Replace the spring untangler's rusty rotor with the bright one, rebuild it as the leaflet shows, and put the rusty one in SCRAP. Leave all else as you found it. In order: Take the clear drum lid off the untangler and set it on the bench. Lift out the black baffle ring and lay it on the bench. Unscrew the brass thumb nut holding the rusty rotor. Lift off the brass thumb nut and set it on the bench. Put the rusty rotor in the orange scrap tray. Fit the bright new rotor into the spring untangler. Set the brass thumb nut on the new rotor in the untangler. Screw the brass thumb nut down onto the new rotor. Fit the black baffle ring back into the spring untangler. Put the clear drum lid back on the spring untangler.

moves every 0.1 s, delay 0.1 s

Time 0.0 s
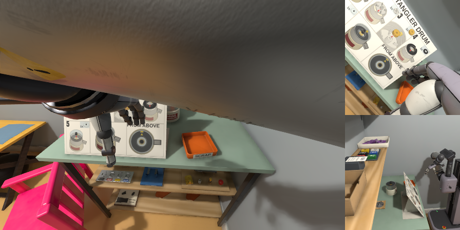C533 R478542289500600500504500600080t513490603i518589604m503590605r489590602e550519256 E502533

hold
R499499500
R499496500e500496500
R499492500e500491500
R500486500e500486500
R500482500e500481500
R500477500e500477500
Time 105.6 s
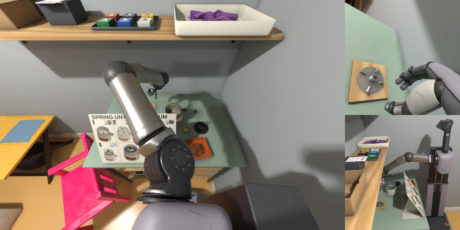C552 R463639398500600499432501573031t513517605i520562605m505561605r491534555e460555324 E414552

R456542519501519500500
R472544512501515500500
R486539506501511500500
R497526502501507500500
hold
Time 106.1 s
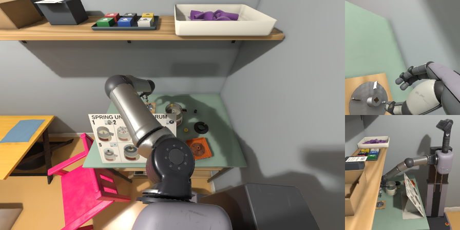C552 R451654403500600500448500585031t513517605i520562605m505561605r491534555e458567325 E414552

R501504499
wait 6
R501499499
hold
hold
R501505498
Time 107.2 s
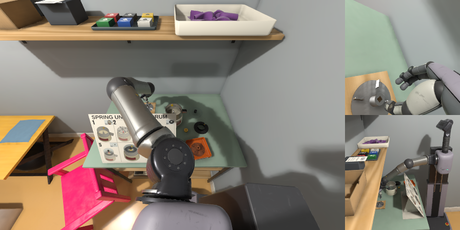C552 R452656403500600500449500586031t513517605i520562605m505561605r491534555e458568325 E414552

R501512497
R501520497
R501524497
R500524498
R501521498t500502500i500499500
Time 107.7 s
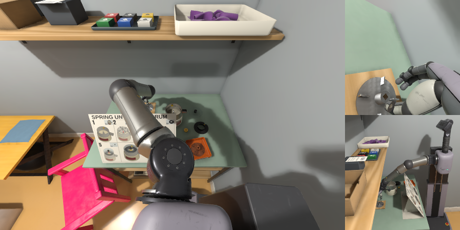C552 R452662403500600500449500586031t513517605i520561605m505561605r491534555e459572327 E414552

R501518498t500507498i499496499m500497499
R500514498t500502500i500498500m500498500
R500509499i500499500
hold
Rt500499500
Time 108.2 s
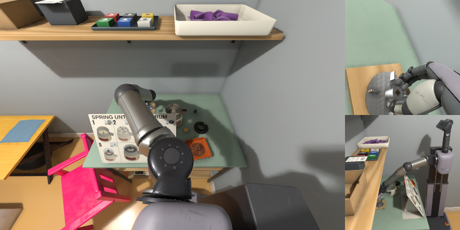C552 R452669403500600500449500586027t512520605i520559605m505559605r491534555e460577328 E414552

Rt500505500i500496500m500496500
Rt500506500i500489500m500489500
hold
Rt500506500i500494500m500495500
Rt501507498i499498499m500499498
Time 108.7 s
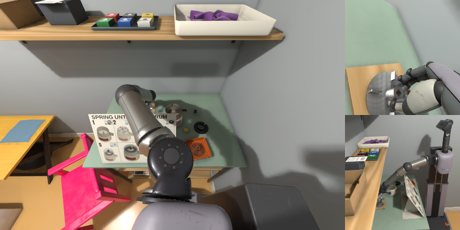C552 R452669403500600500449500586016t512523605i521552606m506552606r491534555e460577328 E414552

Rt501515495i499495498m499496497r500501498
Rt502522491i498491496m499491495r500500497
Ri498490496m499490496
Rt502521492i498488496m500489496r500500498
Rr500500498
Rr500500498
Rr500500498
hold
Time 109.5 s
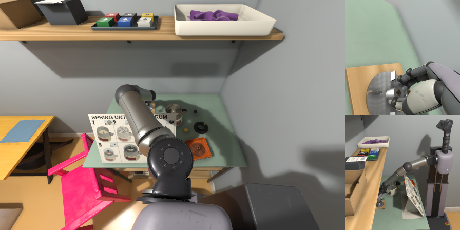C552 R452669403500600500449500586014t513526604i521552606m506552605r492534550e460577328 E414552

Rr500501498
hold
R501494498
R501485498m499489495r500501499
R500473498500496500500
R500462499500489500500
R500454499500482500500
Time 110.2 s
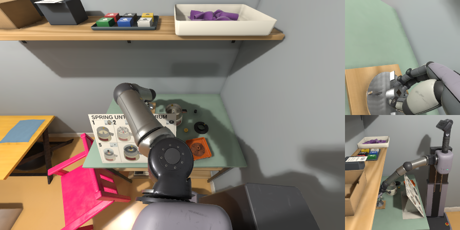C552 R452664402500600500447500585014t512526604i521552606m505552605r491536548e459572327 E414552

R501450499500478500500
R504450497500477500500
R510453493499476500500
R516460489499476500500
R523468486499476500500e515482505
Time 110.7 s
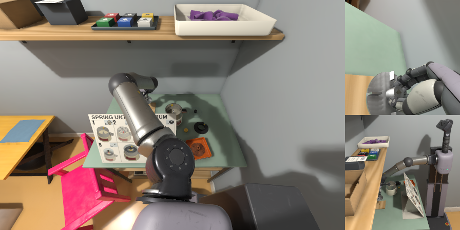C552 R454645401500600500424500565013t512526604i521552606m505552605r491536548e461562326 E414552

R527476484500476501500
R530483483500476501500
R531488481500476500500
R534491480500475500500
R537494477500475500500
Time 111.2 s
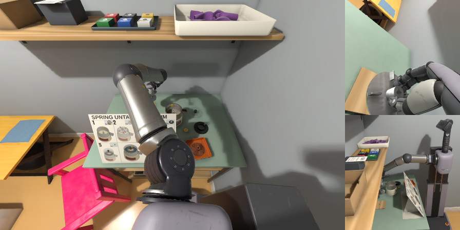C552 R465637395500600500406500535013t512526604i521552606m505552605r491536548e467558328 E414552

R540495476500476500500
R542497475499476500500
R543498474499476500500
R544499473499476500500
R544498473500476500500
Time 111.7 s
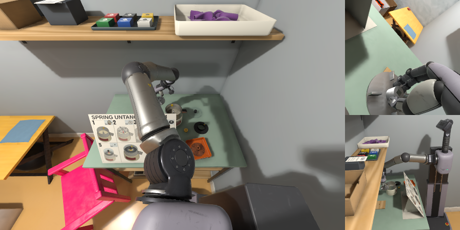C552 R481636386500600500400500501013t512526604i521552606m505552605r491536548e473558332 E414552

R544498474500476500500t504521492i497488495r500501499
R544498474500476500500
R540499476500478500500
R532499480500482500500
R522499486499487500500e511503504
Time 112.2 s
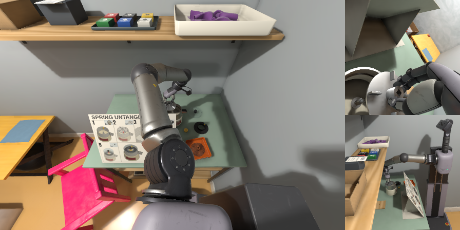C552 R499636375500600500405500468013t512526604i520552605m505552605r491537547e478561334 E414552

R512498492
R505498496
hold
hold
hold
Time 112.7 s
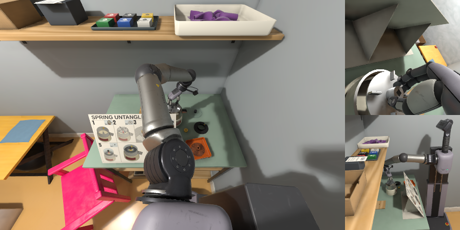C552 R503636373500600499408500460013t513526604i520552605m505552605r491537547e480561335 E414552

hold
R499504499501503501500
R499509499501506501500
R499513498501506501500
R499514499501505501500
R499515499
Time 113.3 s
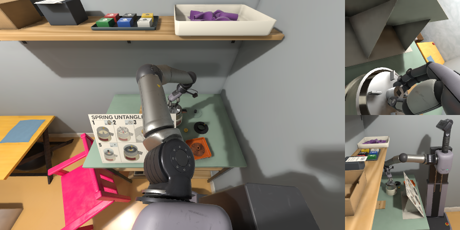C552 R503640373499600500406499465013t513526604i520552605m505552605r491537547e481562335 E414552

R499515499
R499515499
R499514499
R500514499
R500514499
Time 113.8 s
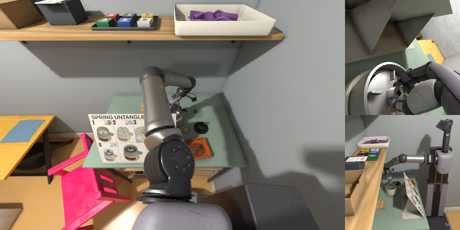C552 R503647373498600501406499467013t513526604i520552605m505552605r491537547e483565336 E414552

R500514498
R499514499
hold
R499504499
hold
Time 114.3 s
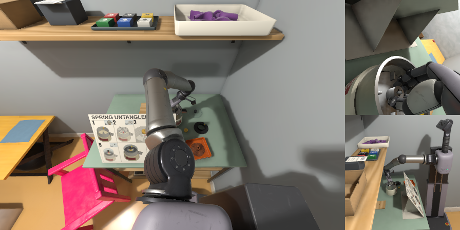C552 R503652373498600501406499467013t513526604i520552605m505552605r491537547e485567337 E414552

hold
Rt502521493
hold
hold
R499500499
hold
